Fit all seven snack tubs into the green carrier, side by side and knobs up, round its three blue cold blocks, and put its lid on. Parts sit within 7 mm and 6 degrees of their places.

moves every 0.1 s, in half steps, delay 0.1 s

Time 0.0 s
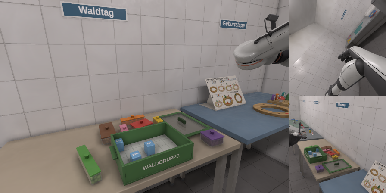C516 R663488380586490550551511414136t521485675i530648677m506649678r482650673l460647646e617459285

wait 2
Ri501500500m501500500r500485502l500497502
Ri503500500m502500500r501441491l502469509
Rm503500500r502417458l509424494
Ri502501500r503433425l510416453
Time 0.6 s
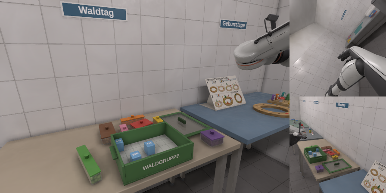C516 R663488380586490550551511414136t521485675i533648677m508649678r483585658l464604654e617459285

Rr502472437l506450436
Rl501488453
R502500499l500502481
Rr500500497l501501494
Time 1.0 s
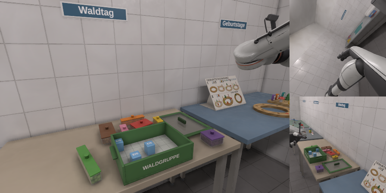C516 R663488380586490550551511414136t521484675i533648677m509649678r485557595l469554588e617459285

Rl501500497 B503501500
Rl501501498 B512503500
B525505500
B537508500
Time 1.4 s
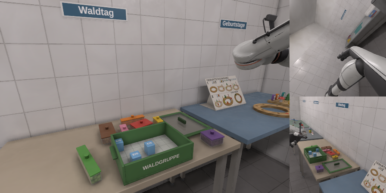C516 R661488384586490550551511415136t521484675i533648677m509649678r486557594l470556585e615459289

B547510501
B555512501
B560513501
B563514500
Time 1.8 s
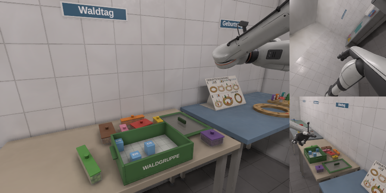C516 R649488405586490550551511415136t521484675i533648677m509649678r486557594l470556585e603459309

B563514500
B559514500
R501498497 B554512501
B547510501
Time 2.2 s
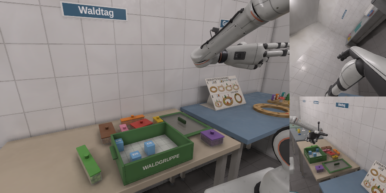C516 R635488428586490550551511414136t521484675i533648677m509649678r486557594l470556585e589459332

B539508500
B528507500
B516504500
hold
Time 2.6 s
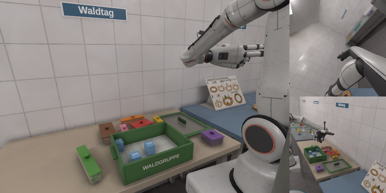C516 R628488439586490550551511414136t521484675i533648677m509649678r486557594l470556585e583459344

hold
hold
R500500500
hold
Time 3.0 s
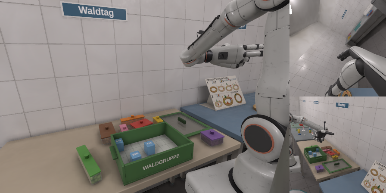C516 R629488439586490550551511415136t521484675i533648677m509649678r486557594l470556585e583459344

hold
hold
R500506504493498503500t500505501i501495501m500495500
R498512512484496504500t500510502i501489501m500489500
R498516516481496506500t500512501i500490500m500488500
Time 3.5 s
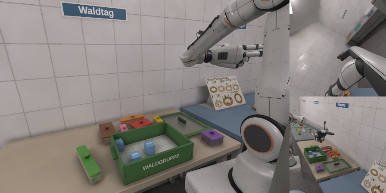C516 R628489440586493551551508415135t521488676i534642679m509646678r486557594l470556585e583459344

R497520519477494507500t500512500i500494498m500488500
R495524524471492508500t500510500i500493499m500488500
R493528525467490509500t500511500i500489500m500488500
R492532527465490510500t500511500i500488500m500488500
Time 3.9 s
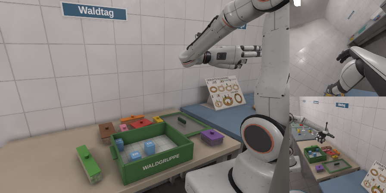C516 R627494445583507555555495417105t522503677i534630678m509629678r486557594l470556585e582459345

R491534525463490511500t500510500i500488500m500488500
R489536526463488511500t500510500i500489500m500488500
R488536524465486510500t500509500i500488500m500488500
R486538523465486510500t500509500i500488500m500488500
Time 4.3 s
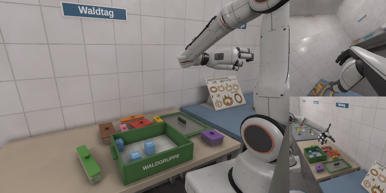C516 R624503451578528556563477425076t522517677i534614678m509613678r486557594l470556585e582460347

R485540521466486512500t500509500i500488500m500488500
R483540522466484512500t500510500i500488500m500488500
R481540523467484509500t500510500i500489500m500495500
R478540520467484509500t500511500i500494500m500495500
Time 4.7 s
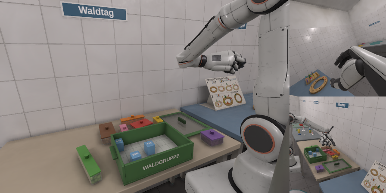C516 R620513456569548554572465440048t522529677i534598678m509597678r486557594l470556585e581460348

R478542520468482511500t500500499i500499500m500499500
R477540518468482511500t500505499i500496499m500494499r500501499l500500498
R476542516468482511500t500502500i500499500m500498500r501500500l500499500
R474542515470480510500t500504500i500499500r500500501
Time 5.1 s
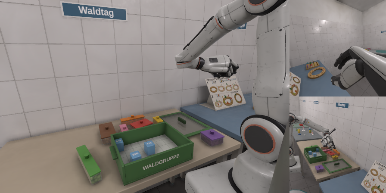C516 R615524461559565548581457459036t522535676i534592678m509593678r486557593l470556584e580460349

R471544514470478510500t500504500r500500501l501500501
R469544513470478510500t500507499i500496499m500497499r500500499l501501499
R467542514470478510500t500501500i500501500m501500500r500501500l500501500
R466542512470476510500t499500500i500501500m500501500r500500501
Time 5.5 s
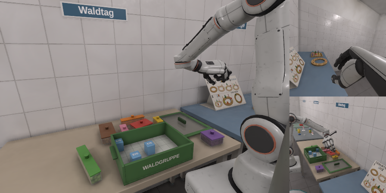C516 R607534464547579539588456482028t522541676i534591677m509591677r486557593l470556584e580460351

R463540511472476510500r500500501
R463540509472476510500
R461540510473474509500
R460540508474474511500
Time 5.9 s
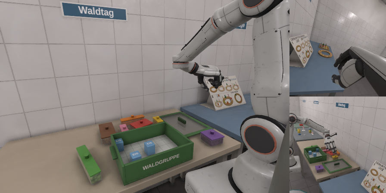C516 R599544466536589527592461507031t521540676i534593678m509593678r486557594l469556585e579461352

R457538507476474510500
R456536508476472510500
R455536506476470510500
R454534504479470511500
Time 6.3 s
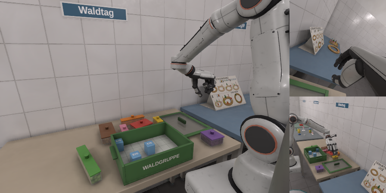C516 R588554467526595516590470533031t521540676i534593678m509593678r486557594l469556585e578461353

R452534505480470510500
R450532504480470510500
R448530504480468510500
R446530505483466511500
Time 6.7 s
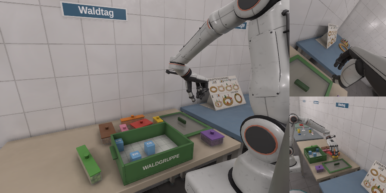C516 R577561468518598505581482556031t521540676i534593678m509593678r486557594l469556585e577462355

R445528503485466511500
R445526503485466511500
R445524503487466510500
R443522504489466511500
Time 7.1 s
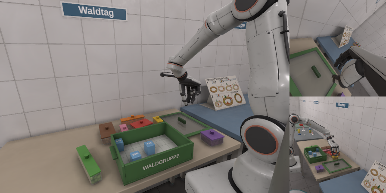C516 R564568468511599496565496576031t521540676i534593678m509593678r486557594l469556585e576462356

R441520503491464510500
R439518504493464509500
R441516505496464510500
R440514506496464510500
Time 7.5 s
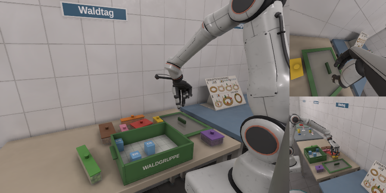C516 R551573469508599491542505591031t521540676i534593678m509593678r486557594l469556585e575463358

R440512506498464510500
R438510508502462510500
R438510508504462509500
R438512508504464509500
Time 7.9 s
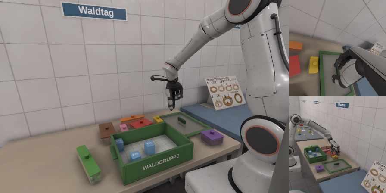C516 R537576471505600492515507599031t521540676i534593678m509593678r486557594l469556585e573463360

R439512510506464510500
R446514512510468509500
R454520510509472507500
R470526506507482506500
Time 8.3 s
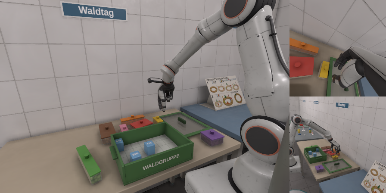C516 R524579474502600497489503599031t521540676i534593678m509593678r486557594l469556585e571465363

R486524502504490505500
R496516500
hold
hold
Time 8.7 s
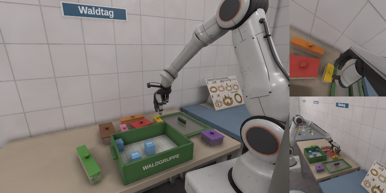C516 R520584475500600500481500598031t521540676i534593678m509593678r486557594l469556585e570466365

hold
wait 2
R503496497
R505496496
hold
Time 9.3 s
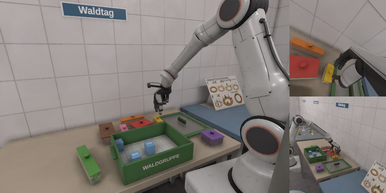C516 R520583475500600500482500598031t521540676i534593678m509593678r486557594l469556585e571465364

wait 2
R502500499
R500504500
R498508501
R496508502
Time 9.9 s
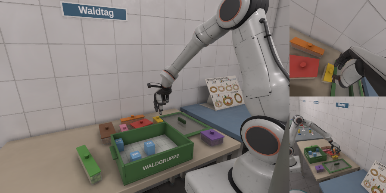C516 R520584475500600500482500598031t521540676i534593678m509593678r486557594l469556585e570466365

R498508501
R498508501
R498510501
R499508503
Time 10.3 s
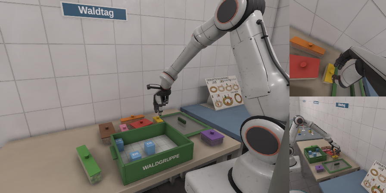C516 R519586476500600500482500598031t521540676i534593678m509593678r486557594l469556585e569466367

R499508503
R498508501
R498510501502498499500
R498508501
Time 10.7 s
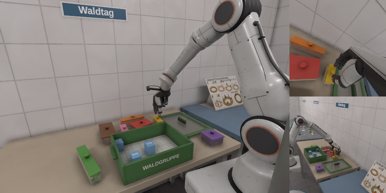C516 R519589476500600500482500598031t521540676i534593678m509593678r486557594l469556585e568467368

R498508501
R498508501
R500508500
R501508497
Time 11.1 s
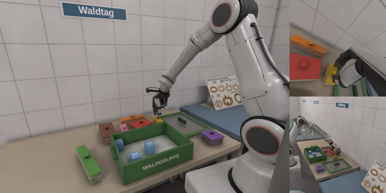C516 R518591477500600500481500598031t521540676i534593678m509593678r486557594l469556585e568468370

R503508497
R503508497
R502508499
R502508499
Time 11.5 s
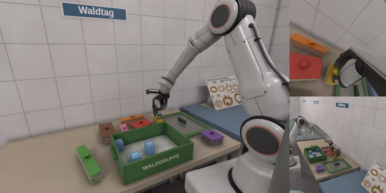C516 R518593477500600500481500598031t521540676i534593678m509593678r486557594l469556585e567469371

R502508499
R502508499
R502508499
R503498497
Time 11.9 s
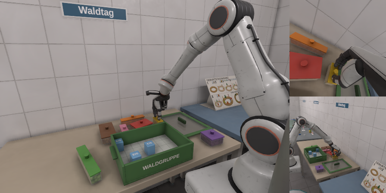C516 R518595477500600500481500598031t521540676i534592678m509593678r486557594l469556585e567469371

Rt501500501
Ri500501501
R502498499
hold
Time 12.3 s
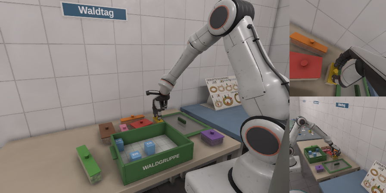C516 R518594477500600500481500598032t521540677i534593678m509593678r486557594l469556585e567469371

hold
R501500497t500506500i500494500m500495500
R500500496499500503500
Rt500507499i500493499m500495500
Rt500506499i500493499m500495500
Rt500505500m500495500
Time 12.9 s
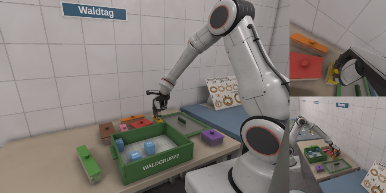C516 R518595476499600500481500598019t521546677i534586678m509587678r486557594l469556585e567469371

Rt500501500i500496500m500495500
Rt500499500i500501500m500495500
Rm500495500
Rt501507498i499497499m500499499r500500499l501500499
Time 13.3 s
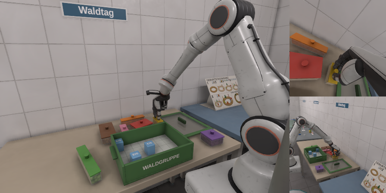C516 R518594476499600500481500598015t521547677i534583678m509582678r486557594l469556585e567469371

Rt502516495i499493498m500496497r500500496l501500497
Rt502524493i498490497m500493496r500500496l501500496
Rt502523493i498490497m500491496r500500496l501500496
Ri498489497r500500496l501501496
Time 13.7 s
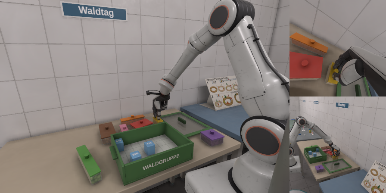C516 R518595476499600500481500598010t521550676i534582678m509582677r486557590l470556581e567469371

Ri498489496r500500496
R501496497r500501496l500501497
R501484497r500501496l500501497
R501464497
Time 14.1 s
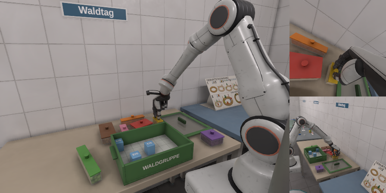C516 R518594476499600500481500598010t521550676i534582678m509582678r486557585l470557577e567469370

R501438491500496500500r499501496l500501497
R498420479500490500500
R494414459500478500500
R491420441500470500500r500502498l500501498
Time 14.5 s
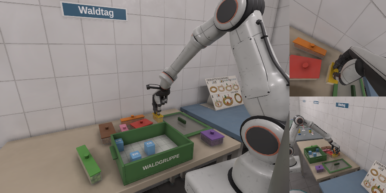C516 R517581473499600500476500597010t521550676i534582678m509582678r486558581l469559574e572464361

R490440428498464501500
R488460425498462501500
R488480425498462501500t503521493r499502499
R488488425498460501500
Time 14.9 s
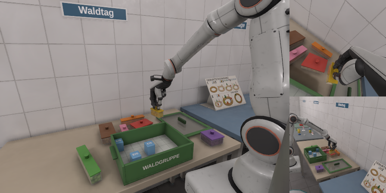C516 R515570459500600501452499587010t521550676i534582678m509582678r486560579l469560572e579460348

R490494424496460502500
R490496424496462502500
R487498423496462502500
R487498423497462503500
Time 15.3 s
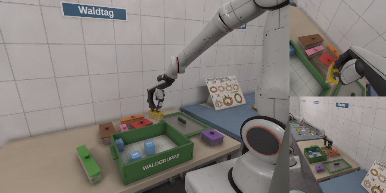C516 R512569443500600501429499570010t521550676i534582678m509582678r485561579l469560572e583459339

R491498426497462503500
R491498426496462502500
R488500425496460502500
R488500425498460501500
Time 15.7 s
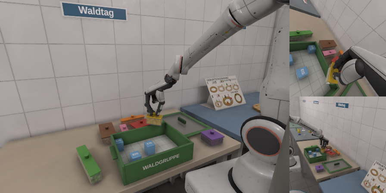C516 R510568427500600501412499547010t521550676i534582678m509582678r485561579l469560572e586459333

R490500424498462501500
R490498424496462500500
R490498424496462500500
R489500427496462502500
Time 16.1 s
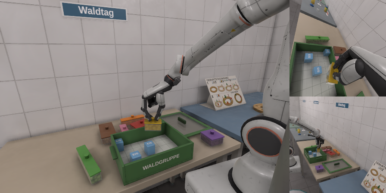C516 R507568411500600501402500520010t521550676i534582678m509582678r485561579l469560572e589459329

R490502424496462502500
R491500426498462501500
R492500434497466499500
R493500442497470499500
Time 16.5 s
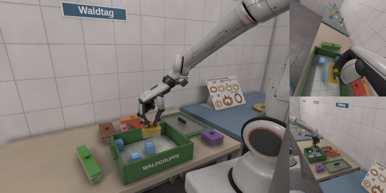C516 R505569395499600502400499492010t521550676i534582678m509582678r485561579l469560572e591459326

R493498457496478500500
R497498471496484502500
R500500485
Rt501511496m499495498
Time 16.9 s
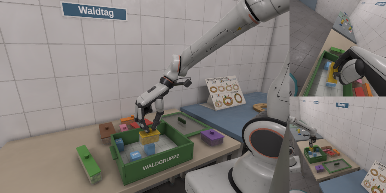C516 R503568387499600501403499477000t522562673i533576676m509575675r485561579l469560572e592459326

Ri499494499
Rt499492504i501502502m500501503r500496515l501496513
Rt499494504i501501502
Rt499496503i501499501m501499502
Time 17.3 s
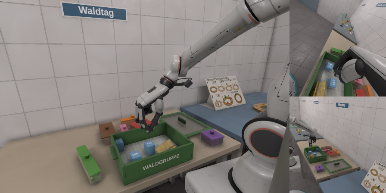C516 R503569386499600500403499477000t522559675i533577677m508575677r486558588l469556580e591459326

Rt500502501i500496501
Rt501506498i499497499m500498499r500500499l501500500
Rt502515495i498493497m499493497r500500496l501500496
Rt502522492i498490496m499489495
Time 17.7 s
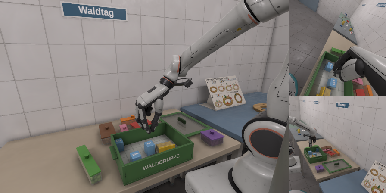C516 R503569386499600500403499477000t521559676i533574678m509574677r485557593l470556584e591459326

Rt501514495i499493498m499492497r500500496l502501496
Rt501509497i499496498m500496498r500500497l501500497
Rt501501500i501506502m499494495l500500498
Rt500477505i500529506m498485479l500500499
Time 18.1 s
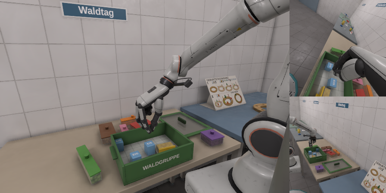C516 R503569386499600500403499477000t522561676i534574678m509573677r486557588l470556579e591459326

Rt499458505i495554504m497482456r500500502l501500501
Rt496438500i492557498m500493443r500500503l501500502
Rt501455497i489541493m501503459r500500503l500500502
Rt501468494i492521494m502506478r500500503l500500502
